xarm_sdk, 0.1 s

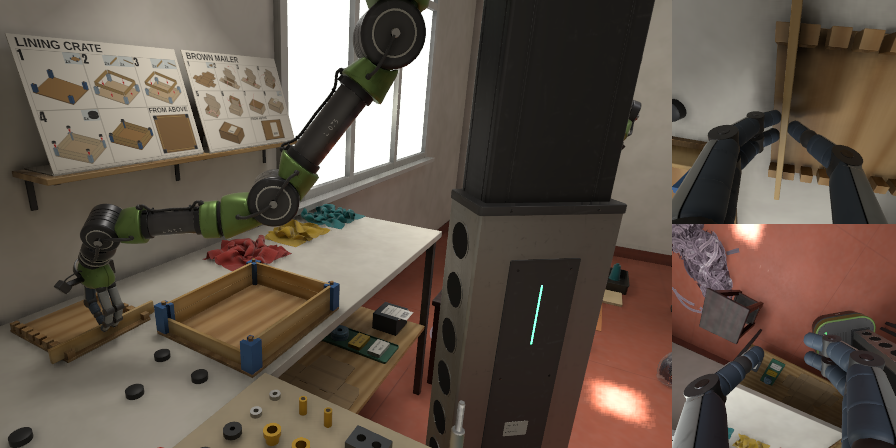R 376 -472 289, 8 -1 -100, -99 11 -8, 44, tips 0 -31 146, 12 30 146, -12 30 146. L 127 817 41, -6 -7 -100, 59 80 -9, 7, tips 0 12 146, 12 -11 147, -12 -11 147. Base. Camera -772 428 553, 94 -13 -31, -13 -99 2
right.set_servo_cartesian([376.4, -472.0, 288.8, -175.1, 0.0, -96.1])
right.set_gripper_position(294)
right.move_thumb(0.0, -30.9, 145.6)
right.move_index(11.5, 29.8, 146.4)
right.move_middle(-11.5, 29.8, 146.4)
left.set_servo_cartesian([127.3, 817.5, 41.3, -174.8, -0.1, 143.3])
left.set_gripper_position(45)
left.move_thumb(0.0, 12.5, 145.5)
left.move_index(11.5, -11.4, 146.9)
left.move_middle(-11.5, -11.2, 147.0)
base.move(0.0, 0.0, 0.0)

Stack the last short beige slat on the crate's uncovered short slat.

right.set_servo_cartesian([376.5, -471.8, 288.9, -175.2, 0.0, -96.1])
right.set_gripper_position(297)
right.move_thumb(0.0, -31.1, 145.9)
right.move_index(11.5, 30.4, 146.9)
right.move_middle(-11.5, 30.4, 146.9)
left.set_gripper_position(0)
left.move_thumb(0.0, 11.5, 145.5)
left.move_index(11.5, -5.4, 146.9)
left.move_middle(-11.5, -5.2, 147.0)
base.move(-0.1, 0.1, 0.0)
